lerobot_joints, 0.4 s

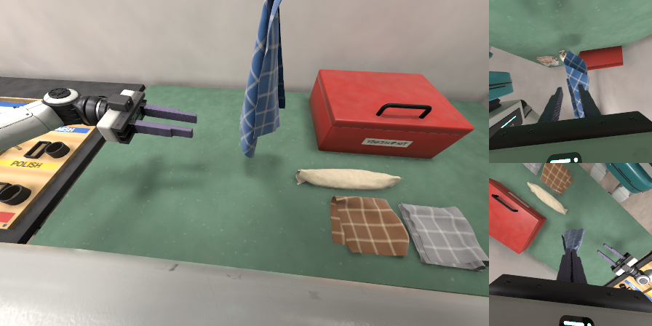R joints 135 0 -92 48 120 -113 23, 461 -15 1247, 14 0 -99, -49 87 -7, 2. L joints 54 72 -65 99 161 -60 -93, 440 169 988, 7 -98 -18, 100 7 0, 39. Torso joints 309. Base. Head 6 54. Camera 142 7 1268, 58 6 -81, 10 -99 0
{"right_j1.pos": 135.2, "right_j2.pos": 0.1, "right_j3.pos": -91.6, "right_j4.pos": 47.8, "right_j5.pos": 120.1, "right_j6.pos": -113.3, "right_j7.pos": 23.4, "right_grip.pos": 1, "left_j1.pos": 54.3, "left_j2.pos": 72.5, "left_j3.pos": -64.9, "left_j4.pos": 99.2, "left_j5.pos": 160.9, "left_j6.pos": -59.9, "left_j7.pos": -92.7, "left_grip.pos": 31, "t1.pos": 309.3, "forward.pos": 0.0, "left.pos": 0.0, "turn_left.pos": 0.0, "pan.pos": 5.8, "tilt.pos": 54.4}

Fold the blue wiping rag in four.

{"right_j1.pos": 135.4, "right_j2.pos": 1.6, "right_j3.pos": -90.8, "right_j4.pos": 51.0, "right_j5.pos": 118.9, "right_j6.pos": -112.0, "right_j7.pos": 9.6, "right_grip.pos": 0, "left_j1.pos": 54.4, "left_j2.pos": 72.5, "left_j3.pos": -64.9, "left_j4.pos": 99.2, "left_j5.pos": 160.9, "left_j6.pos": -59.9, "left_j7.pos": -92.7, "left_grip.pos": 31, "t1.pos": 308.9, "forward.pos": 0.0, "left.pos": 0.0, "turn_left.pos": 0.0, "pan.pos": 5.8, "tilt.pos": 54.4}
